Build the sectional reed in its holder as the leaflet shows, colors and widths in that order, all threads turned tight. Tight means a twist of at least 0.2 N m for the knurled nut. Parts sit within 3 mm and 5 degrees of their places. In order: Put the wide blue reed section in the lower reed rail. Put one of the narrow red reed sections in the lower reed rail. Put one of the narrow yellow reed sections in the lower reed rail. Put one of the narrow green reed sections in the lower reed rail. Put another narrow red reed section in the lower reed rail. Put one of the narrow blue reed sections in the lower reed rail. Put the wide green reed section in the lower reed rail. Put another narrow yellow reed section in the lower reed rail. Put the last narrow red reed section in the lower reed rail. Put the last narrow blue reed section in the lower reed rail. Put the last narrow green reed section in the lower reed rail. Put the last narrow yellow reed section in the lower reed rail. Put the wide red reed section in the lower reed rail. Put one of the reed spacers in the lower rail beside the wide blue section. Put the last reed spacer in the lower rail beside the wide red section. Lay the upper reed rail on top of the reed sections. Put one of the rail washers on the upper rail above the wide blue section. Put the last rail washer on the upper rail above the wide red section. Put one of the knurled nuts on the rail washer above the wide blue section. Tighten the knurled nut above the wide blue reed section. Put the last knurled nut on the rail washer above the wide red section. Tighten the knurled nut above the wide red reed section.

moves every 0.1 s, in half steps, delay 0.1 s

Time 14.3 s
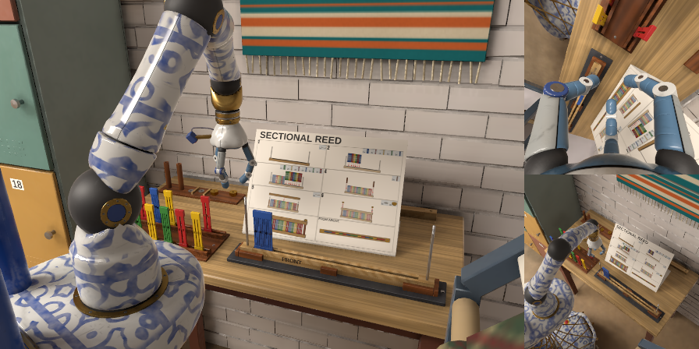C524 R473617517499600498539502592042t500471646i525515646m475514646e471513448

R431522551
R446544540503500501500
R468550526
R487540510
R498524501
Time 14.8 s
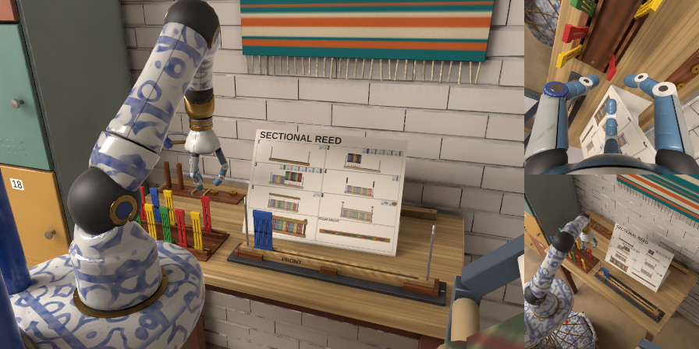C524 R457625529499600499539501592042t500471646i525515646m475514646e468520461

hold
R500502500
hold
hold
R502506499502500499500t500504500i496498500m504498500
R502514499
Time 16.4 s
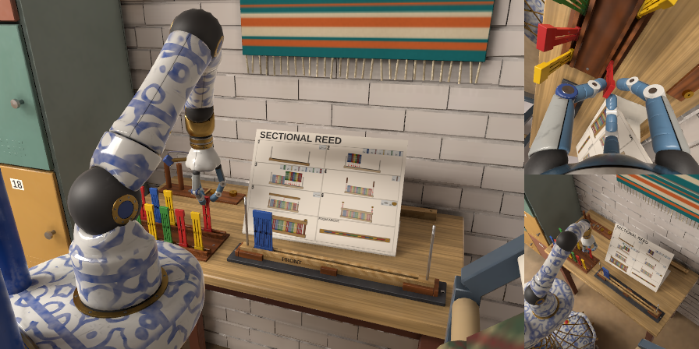C524 R456636530499600501539500592018t500483646i514508647m485509646e469524465

Rt500504500i496497500m504498500
Rt500499500i500499500
Rt500504498i494496497m504497498
Rt500512494i486491491m512492492
Rt500519490i478487485m519488486
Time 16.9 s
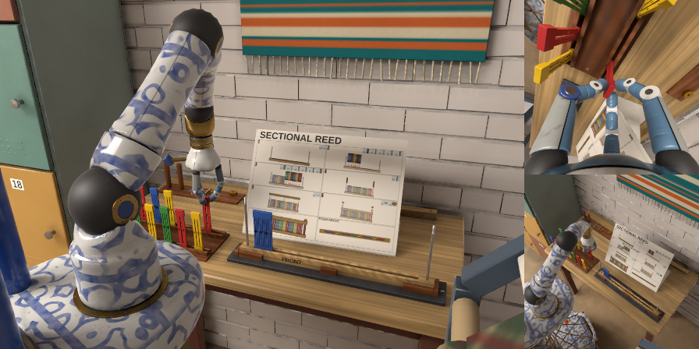C524 R456636530499600501539500592012t500485647i511507647m489507647e469524465

Rt500519489i481487485m518488486
Rt500520489i484486487m515488489
hold
R500496500t500519489m514487489
R500486500i485485487
R502470499
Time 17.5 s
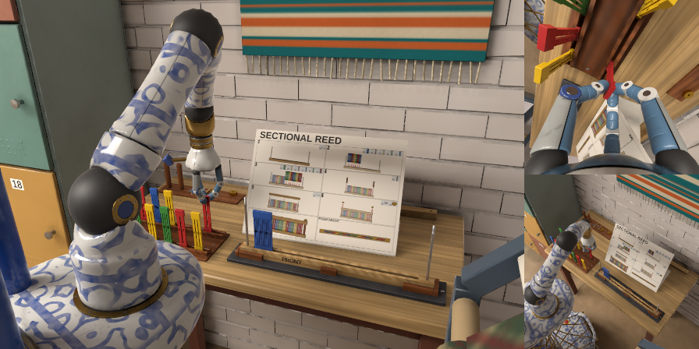C524 R456636529499600501539500592003t500488646i505506644m493506644e469524465

R505446498
R512424492i486484487m513486489e500468461
R526414479e503462448
R542416468e501460440
R557430457i487484488m512486490
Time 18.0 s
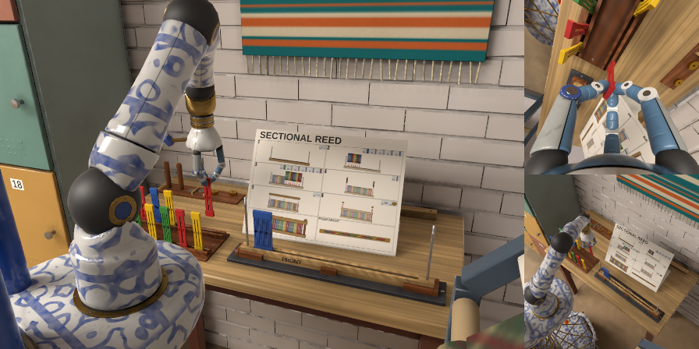C524 R459619527499600501539499592003t500487646i505505644m493506644e469516456

R569444449
R578456445
R581462441
R579462442
R579464442i488483488m511486490
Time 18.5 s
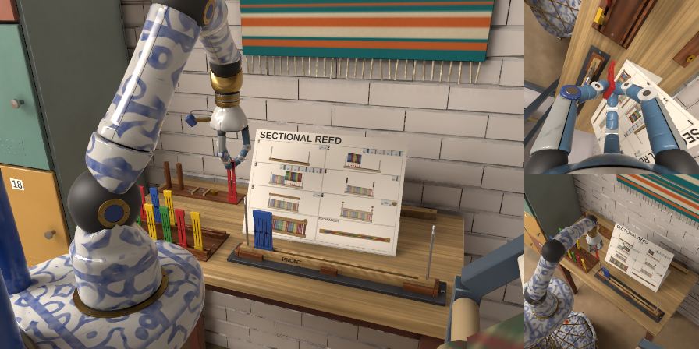C524 R478604513499600501539499592003t500487646i505505644m493505644e468507439

R583472440496500500500
R584482442494500501500e519502469
R578508449492500501500t500520488i489483489m510486491
R568538456492500501500
R541570475
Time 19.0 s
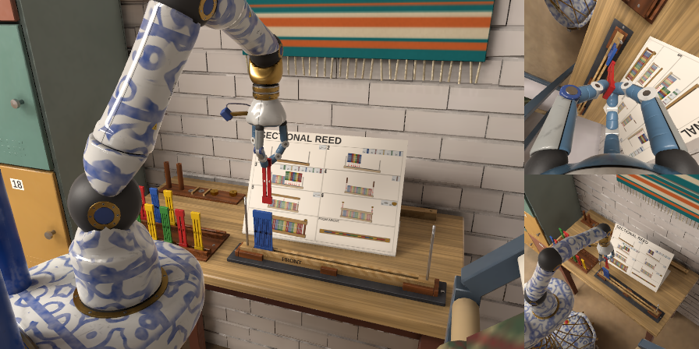C524 R501599498498600498539503592003t500487646i506505644m493505644e472506430

R516592491
R502596499i490483489m509486491
R498588501
R497564499t500519490i482488486m517489487
R497538499500500500500
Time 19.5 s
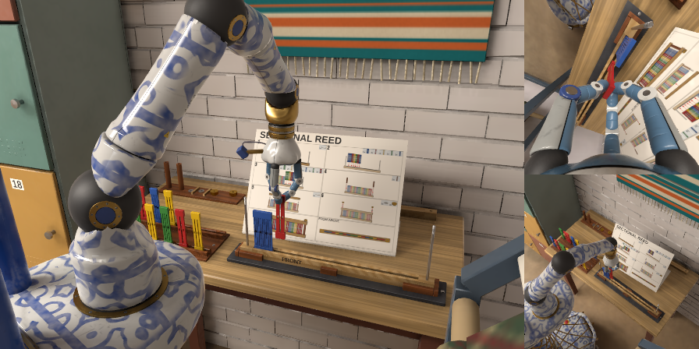C524 R507622494498600496539505592003t500487646i506505644m493505644e482514434

R498516501
hold
R498500501
hold
hold
